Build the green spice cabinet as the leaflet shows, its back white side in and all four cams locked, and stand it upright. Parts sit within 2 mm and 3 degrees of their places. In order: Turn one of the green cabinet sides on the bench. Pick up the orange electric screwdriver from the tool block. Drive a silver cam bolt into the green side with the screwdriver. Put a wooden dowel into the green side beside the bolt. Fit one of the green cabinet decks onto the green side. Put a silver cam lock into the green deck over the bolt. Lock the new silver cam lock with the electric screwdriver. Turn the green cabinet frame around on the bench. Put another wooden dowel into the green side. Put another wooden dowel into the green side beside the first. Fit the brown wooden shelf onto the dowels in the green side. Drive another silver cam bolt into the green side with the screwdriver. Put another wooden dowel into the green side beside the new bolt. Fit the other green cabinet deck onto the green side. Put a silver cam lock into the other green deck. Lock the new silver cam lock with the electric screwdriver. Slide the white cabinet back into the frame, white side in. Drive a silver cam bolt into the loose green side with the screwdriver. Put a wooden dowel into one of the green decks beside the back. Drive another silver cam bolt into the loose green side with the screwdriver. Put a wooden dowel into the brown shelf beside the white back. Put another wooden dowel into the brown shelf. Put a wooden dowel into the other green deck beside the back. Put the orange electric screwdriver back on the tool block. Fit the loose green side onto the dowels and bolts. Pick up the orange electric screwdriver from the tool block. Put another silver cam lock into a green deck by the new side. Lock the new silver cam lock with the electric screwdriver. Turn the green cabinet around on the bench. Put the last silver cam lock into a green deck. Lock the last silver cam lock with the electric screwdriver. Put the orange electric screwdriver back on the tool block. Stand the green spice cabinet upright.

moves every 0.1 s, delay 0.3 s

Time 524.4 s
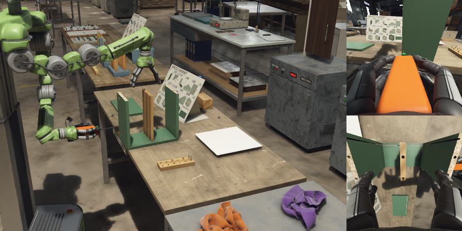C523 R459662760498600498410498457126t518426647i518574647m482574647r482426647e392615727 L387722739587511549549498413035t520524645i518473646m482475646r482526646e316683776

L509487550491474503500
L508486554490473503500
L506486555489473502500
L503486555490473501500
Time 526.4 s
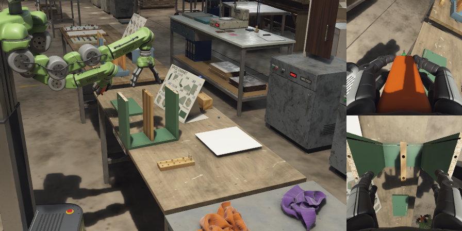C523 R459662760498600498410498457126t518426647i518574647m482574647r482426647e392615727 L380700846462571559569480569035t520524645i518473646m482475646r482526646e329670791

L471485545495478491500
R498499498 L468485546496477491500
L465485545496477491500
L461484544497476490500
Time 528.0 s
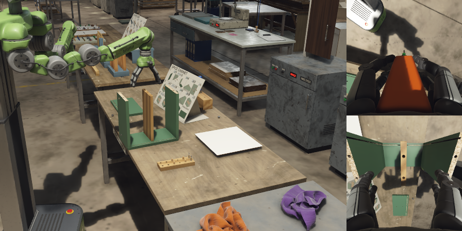C523 R459662761498600498410498457126t518426647i518574647m482574647r482426647e393615726 L309677913486599495434494575035t520524645i518473646m482475646r482526646e317640842

L473491507503490496500
L487494502
L496496499501499500500
hold
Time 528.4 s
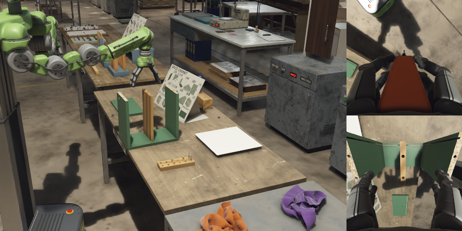C523 R458662760498600498410498457126t518426647i518574647m482574647r482426647e393615726 L288671920499600499415500553035t520524645i518473646m482475646r482526646e303636849

hold
hold
hold
hold
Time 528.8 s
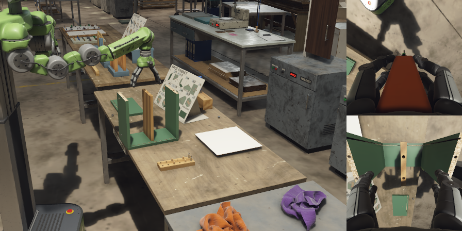C523 R459662760498600498410497457126t518426647i518574647m482574647r482426647e393615726 L287670920500600500414500551035t520524645i518473646m482475646r482526646e301635850

L498497497
L497497496
L498498497
hold
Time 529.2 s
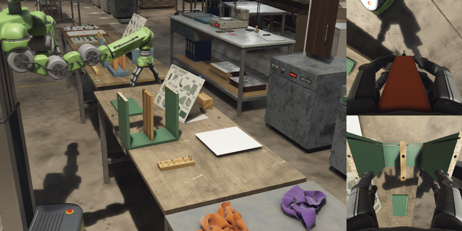C523 R459662761498600498410498457126t518426647i518574647m482574647r482426647e393615726 L286671921500600500414500551035t520524645i518473646m482475646r482526646e301635850

hold
hold
B503498502
B512494507
B524488513
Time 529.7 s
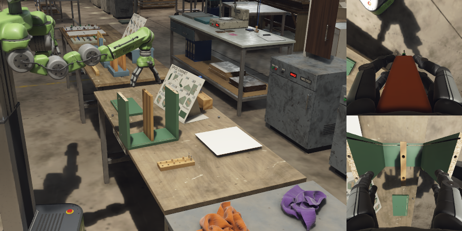C523 R459662760498600498410498457126t518426647i518574647m482574647r482426647e393615726 L286670920500600500414500551035t520524645i518473646m482475646r482526646e300635849

B535482519
B543478523
B548476525
B549476525
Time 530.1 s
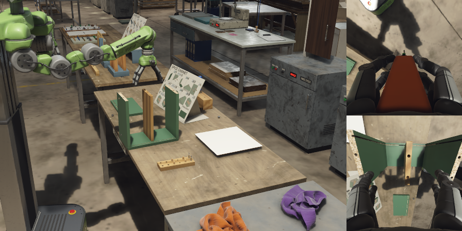C523 R463661762499600498411498455126t518426647i518574647m482574647r482426647e398615726 L286671917500600499413501549035t520524645i518473646m482475646r482526646e304635847

B547477525
B540480523
B532484518
B521489512
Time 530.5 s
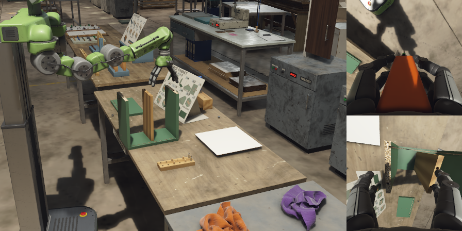C523 R486662765498600498415497448126t518426647i518574647m482574647r482426647e420615725 L297670906499600500409499542035t520524645i518473646m482475646r482526646e317635839

B510495506
B505498502
B508498501
B515497503
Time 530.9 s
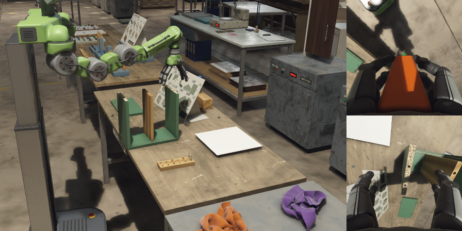C523 R497662770498600498417497444126t518426647i518574647m482574647r482426647e435615726 L302670901499600499407500538035t520524645i518473646m482475646r482526646e325635834

B523495505
B530493507
B537491508
B542491509
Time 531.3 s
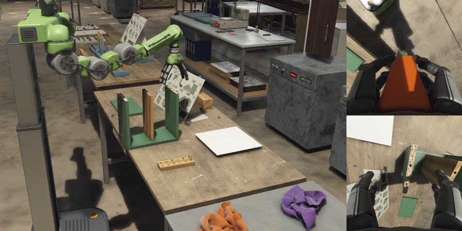C523 R499661771499600498418498443126t518426647i518574647m482574647r482426647e439615727 L302671901500600500407500537035t520524645i518473646m482475646r482526646e329635834

B546490510
B549489511
B552489512
B554489513
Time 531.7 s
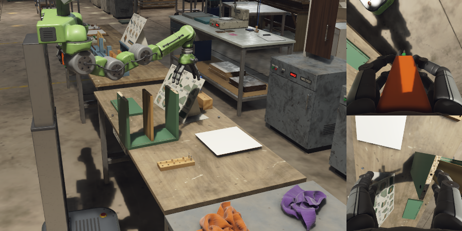C523 R517662775498600498419497441126t518426647i518574647m482574647r482426647e455615729 L317670900500600500406500535035t520524645i518473646m482475646r482526646e342635834

B555488513
B555487512
B555488512
B553489512
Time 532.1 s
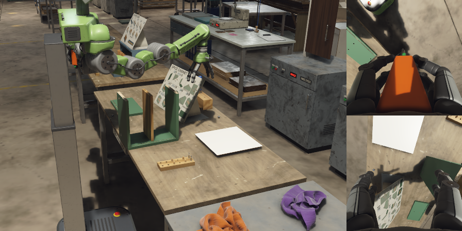C523 R538662783499600498421498438126t518426647i518574647m482574647r482426647e478615734 L334670900500600499405500531035t520524645i518473646m482475646r482526646e361635834

B550489511
B546490510
B541491510
B536492509
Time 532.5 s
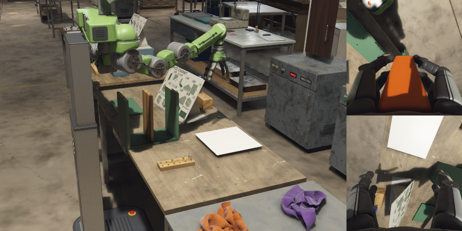C523 R561662790498600498424497435126t518426647i518574647m482574647r482426647e502615740 L352670900499600500404500528035t520524645i518473646m482475646r482526646e382635835

B530493507
B524495505
B517496504
B510498502
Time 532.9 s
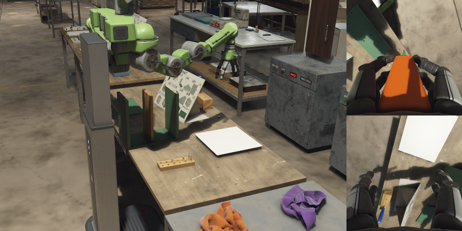C523 R577662797499600498426497433126t518426647i518574647m482574647r482426647e521615745 L365670901500600499403500525035t520524645i518473646m482475646r482526646e397635837

hold
hold
hold
hold
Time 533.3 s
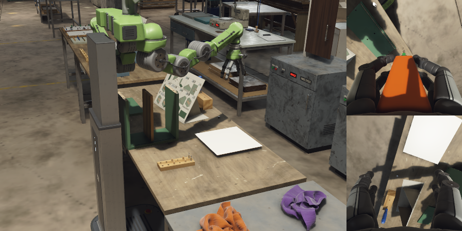C523 R583662799499600498426497433126t518426647i518574647m482574647r482426647e529615747 L370670901499600499403500524035t520524645i518473646m482475646r482526646e404635838

hold
hold
hold
hold
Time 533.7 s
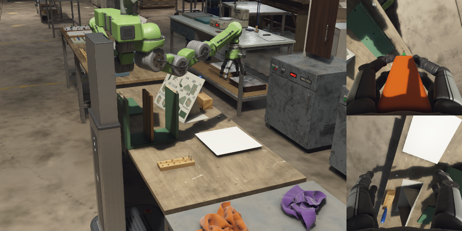C523 R581662799499600498426498433126t518426647i518574647m482574647r482426647e529615747 L369670901500600499403500524035t520524645i518473646m482475646r482526646e404635838

hold
hold
hold
hold
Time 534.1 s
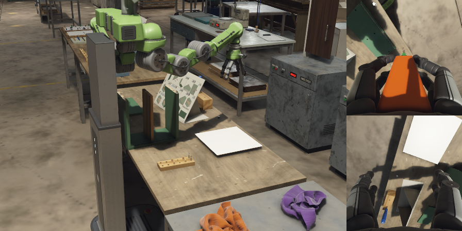C523 R582662799499600498426497433126t518426647i518574647m482574647r482426647e529615747 L370670901500600499403500524035t520524645i518473646m482475646r482526646e405635838

hold
hold
L500498498
R499498497
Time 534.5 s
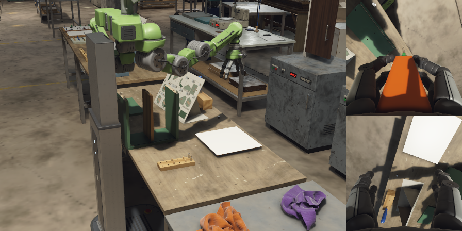C523 R582662799499600498426498433126t518426647i518574647m482574647r482426647e529615747 L370670901500600499403500524035t520524645i518473646m482475646r482526646e404635838

R500498496
hold
hold
hold
R496504494501501499500t500506500i500494500m500494500r500506500
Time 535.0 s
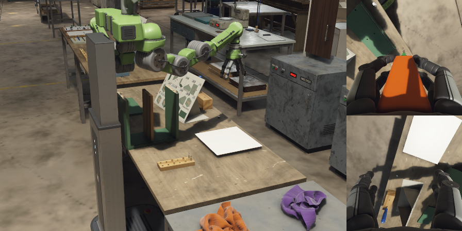C523 R582662799499600498426498433126t518426647i518574647m482574647r482426647e529615747 L370670901500600499403500524035t520524645i518473646m482475646r482526646e405635838

R492509490502501497500t500511500i500488500m500489500r500511500
R487515484503502496500t500511500i500489500m500488500r500512500
R484519479504503494500t500509499i500490499m500489499r500511499
R481525475504504493500t500506500i500490500m500489500r500511500
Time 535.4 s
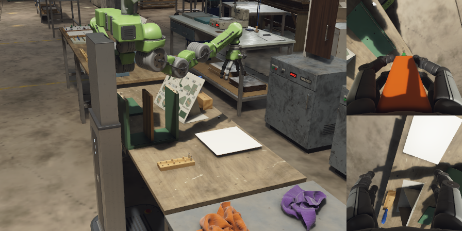C523 R582663798500600499426499433125t518429647i518570647m482570647r482430647e528617746 L370670901500600499403500524035t520524645i518473646m482475646r482526646e405635838

R478528472505504493500t500506500i500489500m500488500r500511500
R476531470505505492500t500506500i500489500m500488500r500512500
R475534468505505491500t500507500i500489500m500488500r500512500
R474536467506505491500t500507500i500489500m500488500r500512500
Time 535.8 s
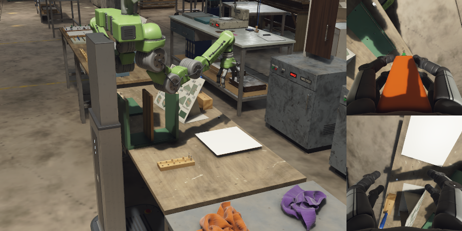C523 R575672789510599505423511437099t518441647i518556647m482555647r482444647e519636737 L370670901500600499403500524035t520524645i518473646m482475646r482526646e405635838

R474537467506506491500t500508500i500489500m500488500r500512500
R473537467506506490500t500509500i500488500m500488500r500512500
R473537467506505490500t500509500i500488500m500488500r500512500
R474537467506505490500t500509500i500488500m500488500r500512500
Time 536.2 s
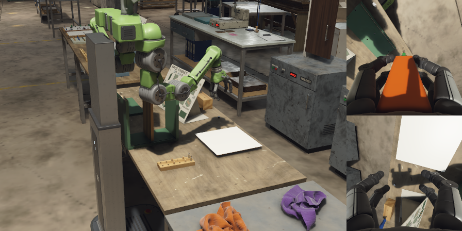C523 R564687776525596513421528445078t518450647i518543647m482541647r482459647e502660722 L370670901500600499403500524035t520524645i518473646m482475646r482526646e405635838

R474537467506506491500t500511500i500487500m500488500r500512500
R474536467506506491500t500512500i500489500m500495500r500505500
R474536467507505490500t500512500i500494500m500495500r500505500
R475535468507505490500t500513500i500496500r500503500
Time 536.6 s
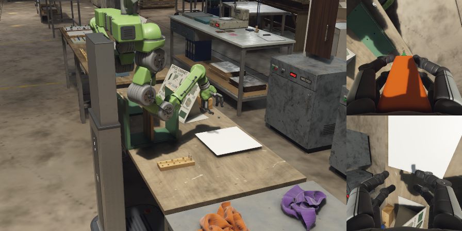C523 R553703762541589519423545455052t518461647i518529647m482527647r482473647e482679702 L370670901500600499403500524035t520524645i518473646m482475646r482526646e405635838

R477532470506505491500t500503499i500494499m500494499r500506499
R480527475505504492500t500501500i500499500m500499500r500501500
R487519482504503494500t500501500i500499500m500499500r500501500
R493511489502502496500t500507499i500496498m500495498r500505498
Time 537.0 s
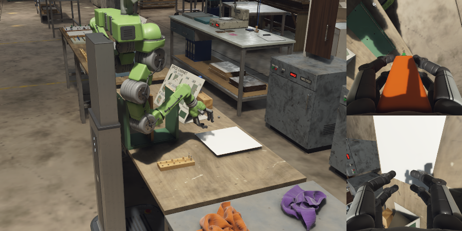C523 R542718748555580524427560467028t518477647i518521647m482521647r482479647e461685679 L370670901500600499403500524035t520524645i518473646m482475646r482526646e405635838

R498505495t500503500i500501500m500501500r500499500
R500502499t500502500
Rr500497501
R501500499
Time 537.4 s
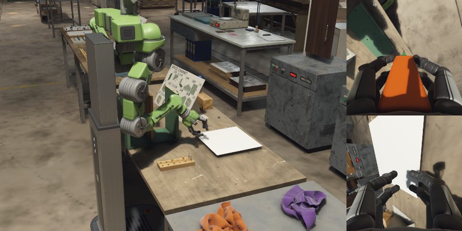C523 R536725742562574525431567472021t518480646i518517646m482517646r482483646e451683665 L369670901500600499403500524035t520524645i518473646m482475646r482526646e405635838

hold
hold
hold
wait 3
R501501500
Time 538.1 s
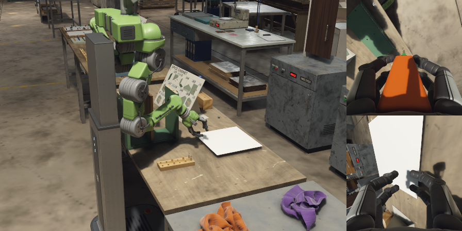C523 R536725742562574525431567472023t518480647i518519647m482520646r482480646e451683665 L370670901500600499403500524035t520524645i518473646m482475646r482526646e405635838

R502501500
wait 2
R500501499
R500506499
R499513499
R498520499
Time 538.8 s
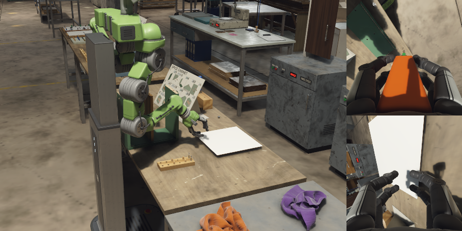C523 R537725742562574525431567472023t518480647i518519647m482520646r482480646e451683665 L370670901500600499403500524035t520524645i518473646m482475646r482526646e405635838

R497525499
R498522499501499501500
R500516499
R503510500
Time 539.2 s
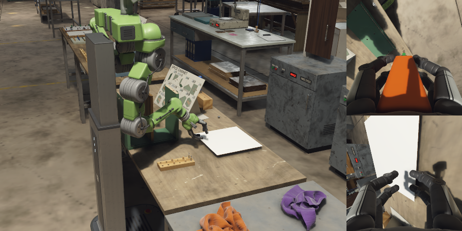C523 R536731742562574524431567472023t518480647i518519647m482520646r482480646e451684665 L370670901500600499403500524035t520524645i518473646m482475646r482526646e405635838

R507505501
R509502502
R508501502
R505501501i500501500
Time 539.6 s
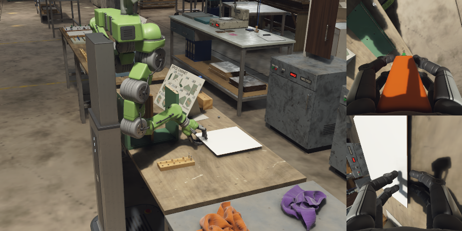C523 R536738742562574526431567472023t518480647i518519647m482520646r482480646e451685665 L370670901500600499403500524035t520524645i518473646m482475646r482526646e405635838

hold
hold
Rt500503500i500498500m500498500r500502500
Rt500505500i500495500m500496500r500505500
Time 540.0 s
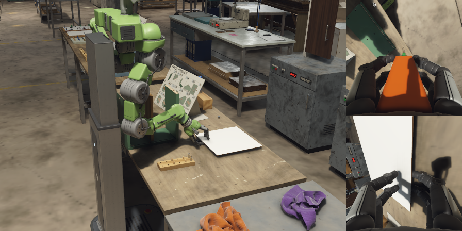C523 R539739744562575526431567472023t518480647i518519647m482520646r482480646e452686668 L369670901500600499403500524035t520524645i518473646m482475646r482526646e405635838

Rt500505500m500496500
Rt500505500i500495500m500495500r500505500
Rt500505500i500501500m500500501r500505500
Rt500505500i500501500m500501500r500505500
Rt500505500r500505500
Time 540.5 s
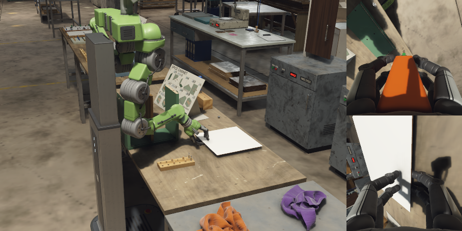C523 R539739743561575525431567472016t518485647i518516647m482517647r482484646e452686668 L370670901500600499403500524035t520524645i518473646m482475646r482526646e405635838

Rt500505500r500505500
Rt500500499r500505500
Rt500499500r500502500
Rt500506497i500490496m500490496r500508496
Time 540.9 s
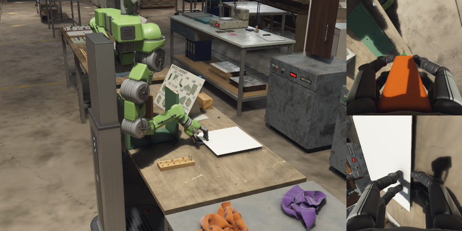C523 R539739744562574526431567472011t518490647i518517647m482517647r482489647e452686668 L370670901500600499403500524035t520524645i518473646m482475646r482526646e405635838

Rt500513495i500481493m500482493r500516492
Rt500516492i500475489m500476489r500523487
hold
Rt500512494
Ri500477489m500477489r500520490
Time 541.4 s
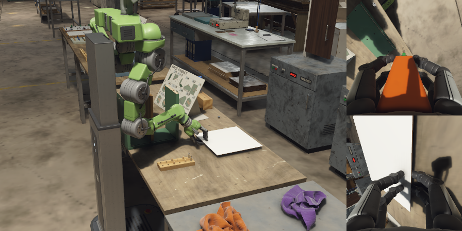C523 R539739744562574526431567472005t518495645i518515646m482516646r482491647e452686668 L370670901500600499403500524035t520524645i518473646m482475646r482526646e405635838

Ri500476488
Rt500509496i500477489r500516493
hold
R501500499
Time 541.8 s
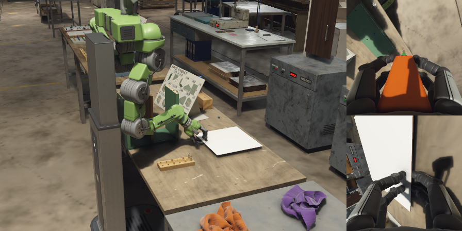C523 R539739744563573526432568473002t518497644i518515647m482516646r482496643e452685668 L369670901500600499403500524035t520524645i518473646m482475646r482526646e405635838

R501495499r500515494 Lt499470486m500543476
R502488500
R503479501498501502500i500475488r500514495
R505470501i500476487m500476488
R508466502
R510466502
